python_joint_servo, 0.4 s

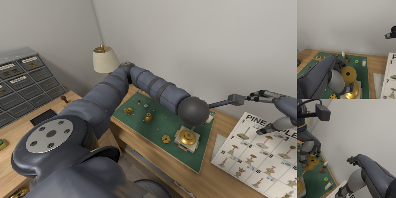R joints 72 60 -60 129 62 -46 31, 503 -93 326, 36 35 -87, 61 61 50, 96, tips 15 -12 123, 21 106 124, 4 106 125, -13 107 122, -28 104 102. L joints 84 30 -83 134 44 -109 141, 456 46 243, 29 -38 -88, -80 -60 0, 35, tips 15 -14 124, 15 -82 126, 6 -45 63, -10 -43 56, -22 -41 51. Torso joints 658. Base. Camera 113 51 612, 55 44 -71, 63 -78 0
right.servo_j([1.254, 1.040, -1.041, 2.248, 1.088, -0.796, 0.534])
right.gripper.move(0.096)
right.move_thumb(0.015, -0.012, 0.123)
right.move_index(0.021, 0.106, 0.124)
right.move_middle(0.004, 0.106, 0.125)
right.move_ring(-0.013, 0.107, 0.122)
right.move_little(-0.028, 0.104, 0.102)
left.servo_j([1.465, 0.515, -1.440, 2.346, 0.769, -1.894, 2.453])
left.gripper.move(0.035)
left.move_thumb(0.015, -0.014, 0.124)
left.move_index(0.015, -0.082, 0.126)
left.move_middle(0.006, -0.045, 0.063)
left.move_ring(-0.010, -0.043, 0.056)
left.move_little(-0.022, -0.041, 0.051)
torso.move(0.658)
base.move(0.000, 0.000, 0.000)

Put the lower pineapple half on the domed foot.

left.servo_j([1.398, 0.522, -1.508, 2.340, 0.662, -1.859, 2.468])
left.gripper.move(0.019)
left.move_thumb(0.017, -0.031, 0.122)
left.move_index(0.017, -0.064, 0.123)
left.move_little(-0.021, -0.040, 0.052)
base.move(0.000, 0.000, -0.001)
